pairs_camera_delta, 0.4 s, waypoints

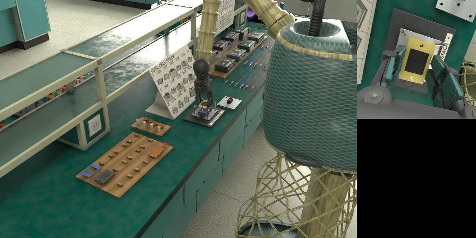R 141 -94 2036, 11 72 69, 87 26 -41, 49. Base. Camera 1934, 0 -85 -53

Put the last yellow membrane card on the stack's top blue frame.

position x=+0 y=+17 z=+11 rotation rx=+0.0 ry=-0.1 rz=+0.0 grip=-4 | base forward=+0 left=+0 turn_left=+0.0
